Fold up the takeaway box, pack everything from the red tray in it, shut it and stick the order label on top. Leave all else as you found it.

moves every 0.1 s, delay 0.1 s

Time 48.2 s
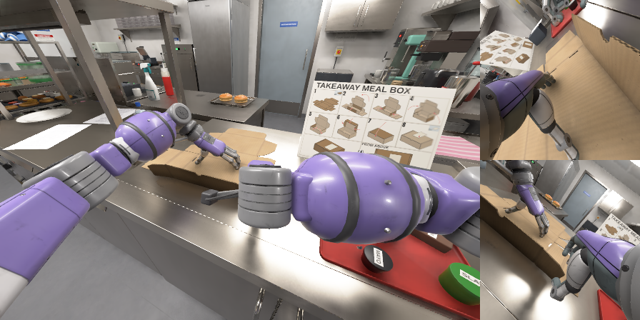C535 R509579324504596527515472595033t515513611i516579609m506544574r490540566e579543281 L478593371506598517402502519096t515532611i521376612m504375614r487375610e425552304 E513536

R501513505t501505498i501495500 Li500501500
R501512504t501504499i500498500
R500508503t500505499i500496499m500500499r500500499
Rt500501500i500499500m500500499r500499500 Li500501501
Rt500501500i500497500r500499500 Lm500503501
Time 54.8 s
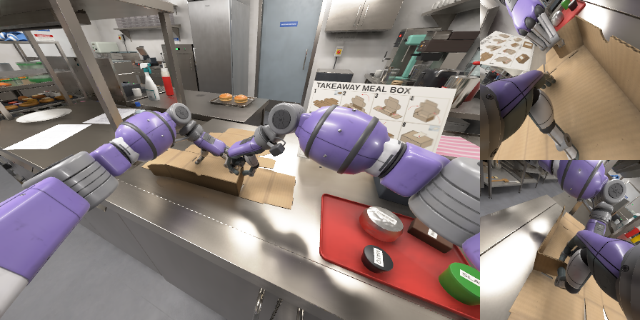C535 R500581343497600502408496539004t514532606i519556609m506545563r490543556e575540283 L478593371506598517402502519096t515532611i521376612m504375614r487375610e425552304 E513536

R515471507500503501500t502495500i499506499m500499507r500499505
R526485515501505503500t501492500i499508499m500500505r500499505 Li500501500
R536500521502506505500t499487503i498514499m500501504r500499504 Lm501504502
R539506524503506505500t500491502
R537514529504506504500t500497500m500500501
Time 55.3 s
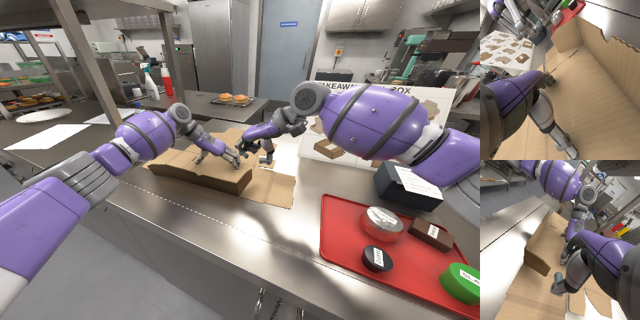C535 R511570348493600504412492547024t516519607i517572608m506543573r490541565e581536280 L478593371505598517402502519096t515532611i521376612m504376613r487375610e425552304 E513536

R530520533504505502500t501501498r500500501
R525525535505504501500 Li500501501m501503502
R522526535505503500500
R518530532504503500500
R512532528503502500500
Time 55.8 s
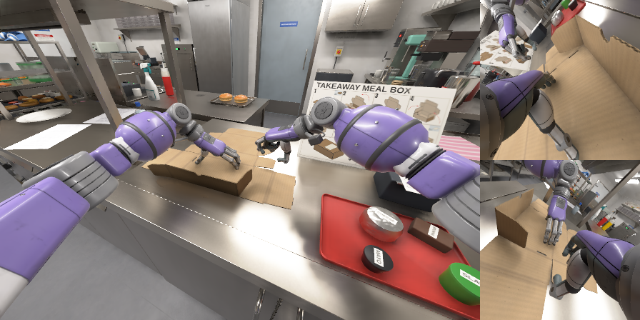C535 R526578362489599512416485552029t516516607i516577607m506544574r490540566e580543280 L478593371506598517402502519096t515532611i521376612m504376613r487375610e425552304 E513536

R505523518
R501511508 Lm501503503
hold
hold
R496510503e497500501 Lt502494504m500503502
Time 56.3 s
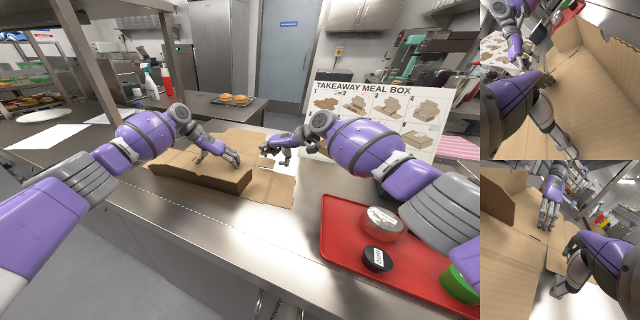C535 R530588371489598515417483554029t516516607i516577607m506544574r490540566e574547282 L478593371506598517402502519096t515532611i521376612m504376614r487375610e425552304 E513536

R492518504
R490516505
R491508505
R493498504503500504500 Lm500502501
R496491502506499508500
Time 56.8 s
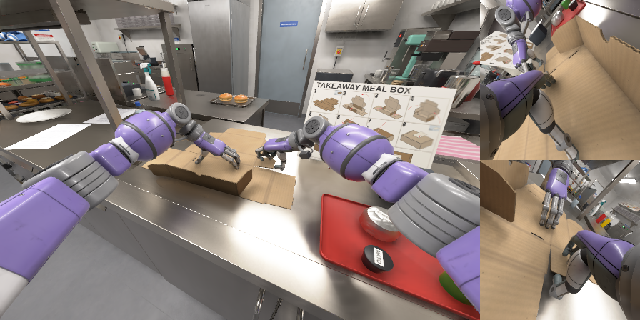C535 R527593372490598515417483554029t516516607i516577607m506544574r490540566e570548284 L478593371506598517402503519096t515532611i521376612m504376614r487375610e425552304 E513536

R497488501508499512500
R495487502508499514500
R494487502509499514500
R493487503509499514500t500501500 Lt503493504
R492488504509499513500 Lm501502501
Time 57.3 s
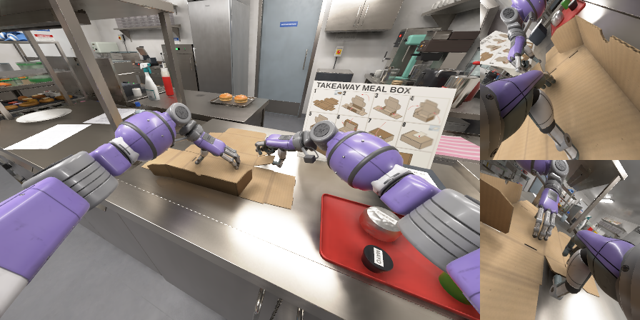C535 R524588373473593526421463550030t516516607i516577607m506544574r490540566e576554280 L478593371506598517402502519096t515532611i521376612m504376614r487375610e425552304 E513536

R489489505507499510500
R485488505507500500500
R481488506507501490500 Lt502494504
R479491508505502484500 Lt502495503
R478497508503503482500t500501499e491473511
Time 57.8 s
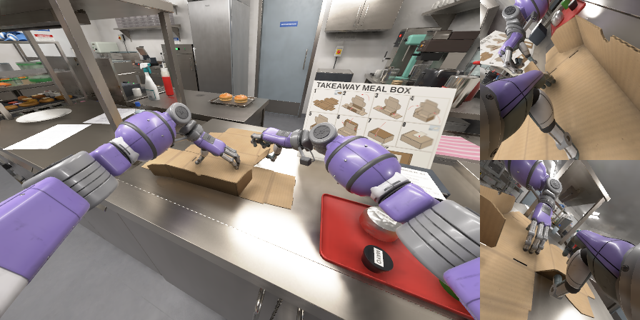C535 R518580376465585540425449542029t516516607i516577607m506544574r490540566e575556279 L478593371506598517402502519096t515532611i521376612m504376613r487375610e425552304 E513536

R478501509502504482500
R478503510502505482500 Lm500501501
R478506510501506483500 Lt502496503
R477507511501506482500t500499500
R475512512500507483500
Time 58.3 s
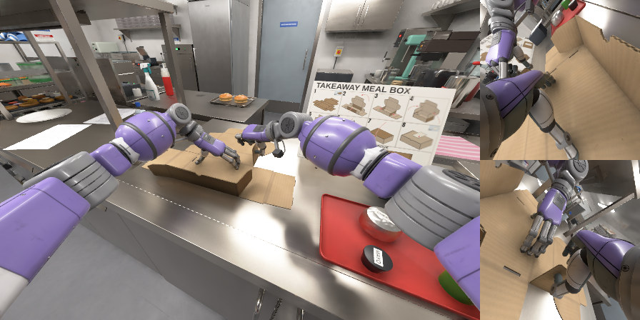C535 R508580380495590544415473546028t516518606i516577607m506544574r490540566e567544285 L478593371506598517402502519096t515532610i521376612m504376613r487375610e425552304 E513536

R474518513499508483500 Lt502496503i500500501
R477526514500508485500 Lt502497502
R485526512500506489500
R501503502498500499500 Li500501500m501501501
R517474491496495508500e538489500 Lt502497502
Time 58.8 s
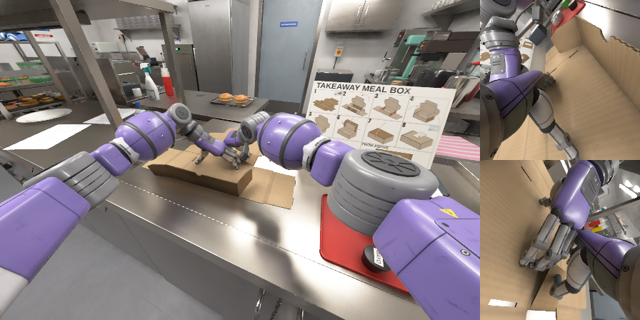C535 R498589385524587543417495556029t516517607i516577607m506544574r490540566e543541289 L478593371506598517402502519096t515532610i521376613m504376613r487375610e425552304 E513536

R526462482493493513500e557487496
R526467476490493515500e552491494
R523473473488494515500 Lt502497502m501500501
R525476472487494514500 Lt502498502
R530487467487496511500
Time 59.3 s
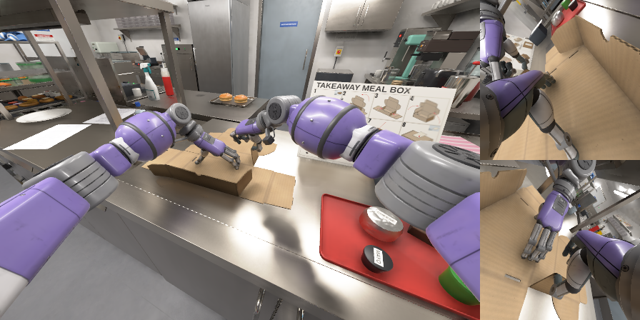C535 R507575376503594533414485549029t516517607i516577607m506544574r490540566e564537287 L478593371506598517402503519096t515533610i521376612m504376613r487375610e425552304 E513536

R535500464488498507500
R539508462489499505500 Li501501500
R540510462490499504500e545509473
R540515462491500504500e543508471
R538519464493500503500 Lm500500501
